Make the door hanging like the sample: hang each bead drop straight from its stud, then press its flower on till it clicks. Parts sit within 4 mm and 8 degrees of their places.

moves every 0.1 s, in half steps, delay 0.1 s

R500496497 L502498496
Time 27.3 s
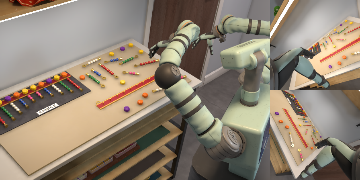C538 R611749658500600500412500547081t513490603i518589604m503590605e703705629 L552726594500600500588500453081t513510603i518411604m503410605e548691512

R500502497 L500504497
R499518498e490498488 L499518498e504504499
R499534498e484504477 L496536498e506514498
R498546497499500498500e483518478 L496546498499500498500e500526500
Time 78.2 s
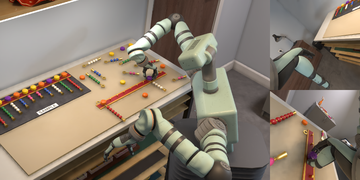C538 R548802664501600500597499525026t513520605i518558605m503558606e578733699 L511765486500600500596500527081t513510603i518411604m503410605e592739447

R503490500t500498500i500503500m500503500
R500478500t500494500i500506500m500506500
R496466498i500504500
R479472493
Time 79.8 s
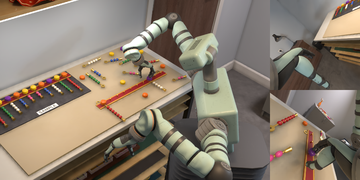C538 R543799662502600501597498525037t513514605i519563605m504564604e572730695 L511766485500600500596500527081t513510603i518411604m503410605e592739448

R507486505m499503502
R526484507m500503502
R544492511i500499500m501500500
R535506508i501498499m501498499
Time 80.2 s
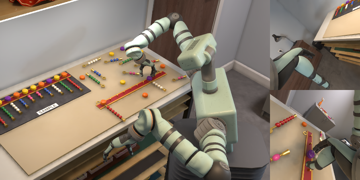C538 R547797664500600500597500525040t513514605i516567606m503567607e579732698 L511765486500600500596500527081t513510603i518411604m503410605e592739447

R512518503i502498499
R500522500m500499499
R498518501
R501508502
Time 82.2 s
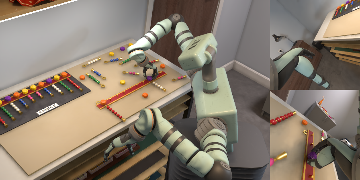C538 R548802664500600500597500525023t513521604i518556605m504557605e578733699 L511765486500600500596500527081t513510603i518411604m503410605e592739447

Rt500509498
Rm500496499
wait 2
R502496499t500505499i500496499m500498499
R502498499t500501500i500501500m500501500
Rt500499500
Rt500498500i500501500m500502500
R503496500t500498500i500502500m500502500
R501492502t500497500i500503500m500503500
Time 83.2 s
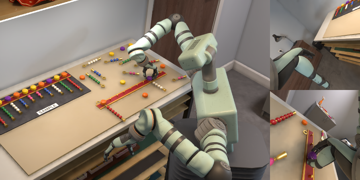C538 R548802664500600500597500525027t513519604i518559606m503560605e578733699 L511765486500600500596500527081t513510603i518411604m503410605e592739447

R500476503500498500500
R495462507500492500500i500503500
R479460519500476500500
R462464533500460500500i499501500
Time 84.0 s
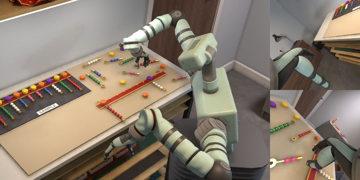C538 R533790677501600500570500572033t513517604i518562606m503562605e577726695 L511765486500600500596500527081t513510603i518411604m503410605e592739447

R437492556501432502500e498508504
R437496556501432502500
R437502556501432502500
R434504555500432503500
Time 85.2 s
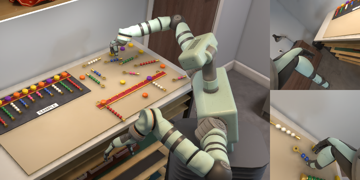C538 R498796706501600500455500589033t513517604i518562606m503562605e581736701 L511765486500600500596500527081t513510603i518411604m503410605e592739447

R503498500
hold
R502502499t500503500i500496500m500497500
R500518497t500505500i500494500m500495500
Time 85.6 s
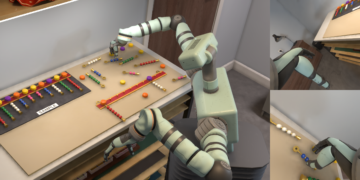C538 R498797706500600500455500589031t513518604i517562606m503561605e581736701 L511765486500600500596500527081t513510603i518411604m503410605e592739447

R500536497i500494500m500495500
R502536499t500504500i500493500m500495500
R502526499t500504500i500493500m500495500
R504512499t500504500i500493500m500495500
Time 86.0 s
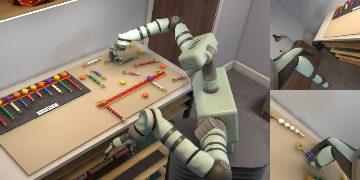C538 R497804706500600500455500589019t513523604i517553606m503555605e579738701 L511765486500600500596500527081t513510603i518411604m503410605e592739447

Rt500504500i500493500m500494500
Rt500504500i500493499m500494500
R502496499t500499500i500498499m500494500
Rt500504499i500495498m500499499
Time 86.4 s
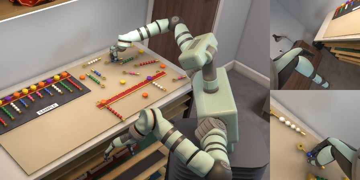C538 R498805706500600500455500589013t513524605i518549606m503550606e579738701 L511765486500600500596500527081t513510603i518411604m503410605e592739447

Rt501512497i500492497m500498498
Rt501518494i499489496m500497497
Rt502519494i499489496
Ri499488496m501495498
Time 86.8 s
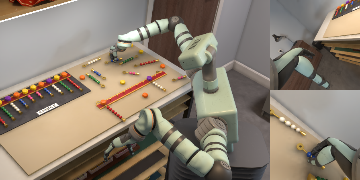C538 R498805706500600500455500589011t513526604i518548606m503550605e579738701 L511765486500600500596500527081t513510603i518411604m503410605e592739447

Ri499487495
R503492500
R503470498500502500500
R510448490500506500500
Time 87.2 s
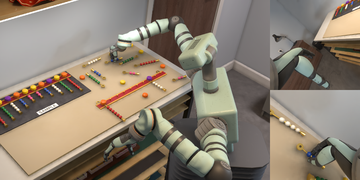C538 R498802706500600500455500589011t513526604i518548606m504549605e579737701 L511765486500600500596500527081t513510603i518411604m503410605e592739447

R532446467500522500500
R553456442500538500500
R568470425500550500500
R578484415502558499500
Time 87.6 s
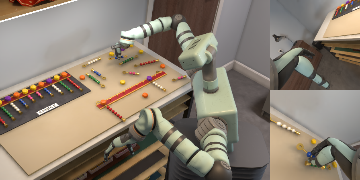C538 R506794696499600500474500597011t513526604i517548606m504549605e581735701 L511765486500600500596500527081t513510603i518411604m503410605e592739447

R581490412500560497500
R582494411499560498500e469474474
R582496411499560498500e465478472
R582498411500560497500e462486474
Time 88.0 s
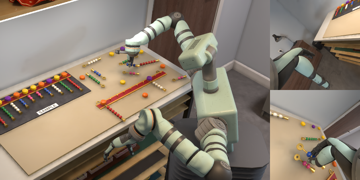C538 R525792674499600500525500597011t513526604i517548606m504549605e576729696 L511765486500600500596500527081t513510603i518411604m503410605e592739447

R582502411499560498500e461496477
R579506413498560497500
R573508421498554497500
R564508433499546498500
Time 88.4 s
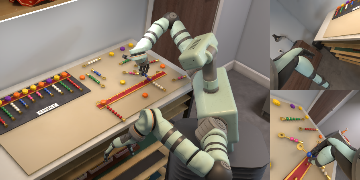C538 R542794656499600501563500578011t513526604i517548606m504549605e568730693 L511765486500600500596500527081t513510603i518411604m503410605e592739447

R548514451499534498500
R529520469498524497500
R516514485
hold
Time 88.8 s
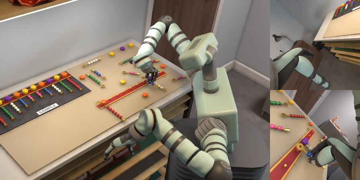C538 R549797648500600500576500565011t513526604i517548606m504549605e564734692 L511765486500600500596500527081t513510603i518411604m503410605e592739447

hold
hold
R502512499500502500500
R500524497t504517494
R502518499
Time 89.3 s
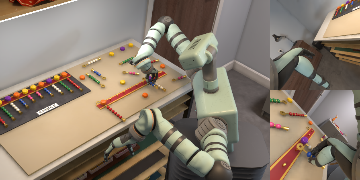C538 R549798648500600500577500564011t513526604i517548606m504549605e564735692 L511765486500600500596500527081t513510603i518411604m503410605e592739447

R503508500
R504504502
R505502503
R502502503
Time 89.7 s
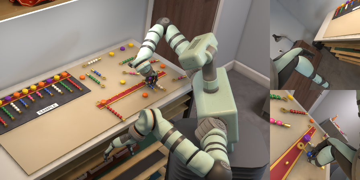C538 R549802648500600500577500564010t514526604i517548606m504549605e563737692 L511765486500600500596500527081t513510603i518411604m503410605e592739447

R501502502
R501502502
R502504499
R502508499
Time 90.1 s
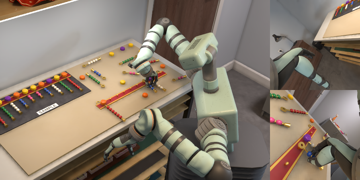C538 R549803648500600500577500564010t514526604i517548606m504549605e562737692 L511765486500600500596500527081t513510603i518411604m503410605e592739447

R503508500
hold
R501506502t501517494m499496498
hold
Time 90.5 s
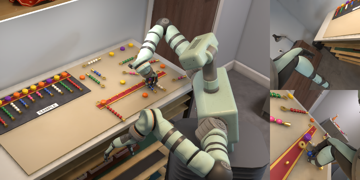C538 R549803648500600500577500564010t514526604i517548606m504549605e562738692 L511765486500600500596500527081t513510603i518411604m503410605e592738447

R501506502
R501504502
R501494502
R503482500
R503474500
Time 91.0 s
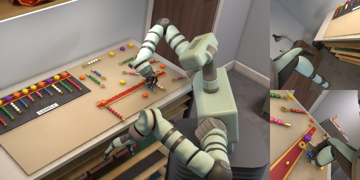C538 R549802648500600500577500564010t514526604i517548606m503549605e563737692 L511765486500600500596500527081t513510603i518411604m503410605e592739447

R503472500
R503482500
R503492500
hold
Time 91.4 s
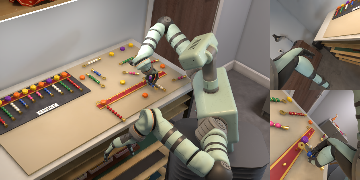C538 R549798648500600500577500564010t514526604i517548606m503549605e564735692 L511765486500600500596500527081t513510603i518411604m503410605e592739447

hold
R498508501500488500500
R496516501500478500500
R500514500500484500500
R504508499
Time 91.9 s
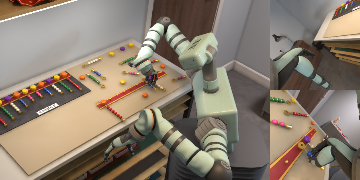C538 R548801648500600500570500571010t514526604i517548606m503549605e562736691 L511765486500600500596500527081t513510603i518411604m503410605e592739447

R504504502t500517495m501496499
R504502505
R502502503
hold
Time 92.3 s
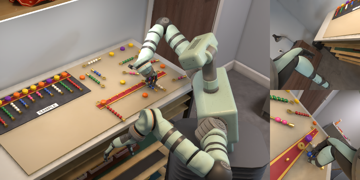C538 R549802648500600500569500572011t512526604i517548606m504549605e562736691 L511765486500600500596500527081t513510603i518411604m503410605e592739447

R500502500
R502506499
R502506499
R503508500500498500500
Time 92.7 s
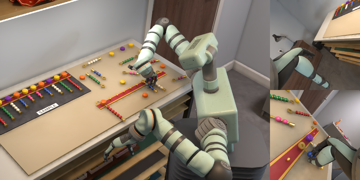C538 R549803648500600500570500572010t512526604i517548606m504549605e561737691 L511765486500600500596500527081t513510603i518411604m503410605e592738447

hold
hold
R501496502
R501484502
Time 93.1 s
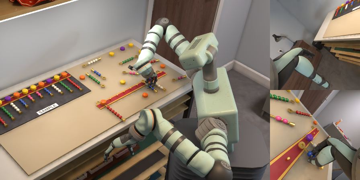C538 R549803648500600501569500572010t513526604i517548606m504549605e561736691 L511765486500600500596500527081t513510603i518411604m503410605e592739447

R503476500
R503472500t503517494i500488496
R503480500
hold
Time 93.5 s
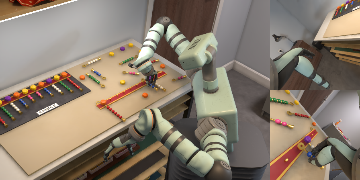C538 R549799648500600500569500572011t513526604i518548606m504550606e563734691 L511765486500600500596500527081t513510603i518411604m503410605e592739447

hold
hold
hold
R504508499500510500500
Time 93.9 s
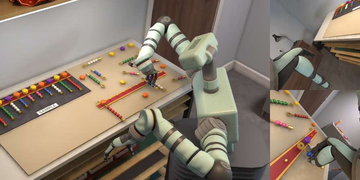C538 R549799648500600500569500572010t513526604i519548606m504550606e563734691 L511765486500600500596500527081t513510603i518411604m503410605e592739447

R504516499500516500500
R502514499498512501500
R501508502
R501504502
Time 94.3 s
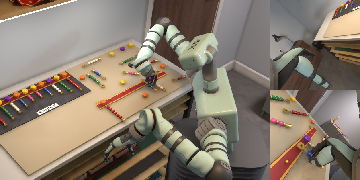C538 R549801647500600500575500567010t513526604i519548606m504550606e562737692 L511765486500600500596500527081t513510603i518411604m503410605e592739447

R503502500
R503502500
R504502499
R503504500
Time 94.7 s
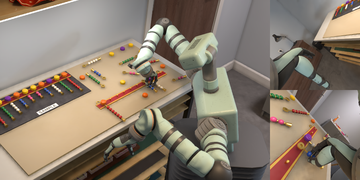C538 R549803647500600500575500566010t513526604i519548606m504550606e562737692 L511765486500600500596500527081t513510603i518411604m503410605e592739447

R501504502
R501504502
hold
R503500500
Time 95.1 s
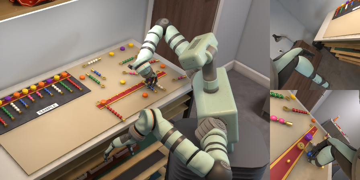C538 R549804647500600500575500566010t513526604i519548606m504550606e562738692 L511765486500600500596500527081t513510603i518411604m503410605e592739447

hold
hold
hold
Rt502509498i498493498m500497499
